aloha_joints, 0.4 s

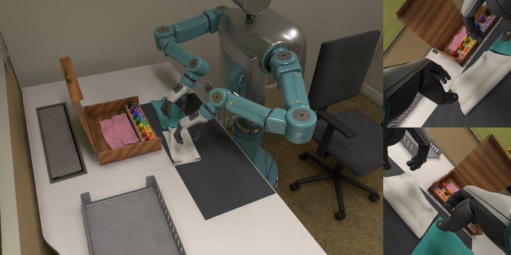R joints 94 3 -91 105 -137 97 -85, 474 71 100, 1 -2 -100, 100 7 1, 39, tips 15 20 125, 21 74 125, 4 74 125. L joints 86 68 -82 131 49 -65 55, 488 234 99, 1 1 -100, -97 26 -1, 40, tips 15 -19 125, 21 -74 125, 4 -74 126. Torso joints 197. Base. Camera 918 1064 955, -36 -67 -65, -90 43 5
[1.505, 1.181, -1.432, 2.290, 0.863, -1.139, 0.962, 0.42, 0.015, -0.019, 0.125, 0.021, -0.074, 0.125, 0.004, -0.074, 0.126, 1.633, 0.048, -1.583, 1.833, -2.391, 1.689, -1.482, 0.41, 0.015, 0.020, 0.125, 0.021, 0.074, 0.125, 0.004, 0.074, 0.125, 0.197, 0.000, 0.000, 0.000]

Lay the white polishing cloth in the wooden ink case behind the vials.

[1.425, 1.274, -1.459, 2.356, 0.776, -1.059, 0.966, 0.42, 0.016, -0.019, 0.125, 0.021, -0.074, 0.125, 0.004, -0.074, 0.126, 1.587, -0.035, -1.638, 1.834, -2.432, 1.734, -1.381, 0.41, 0.015, 0.020, 0.125, 0.021, 0.075, 0.125, 0.004, 0.074, 0.125, 0.197, 0.000, 0.000, 0.000]
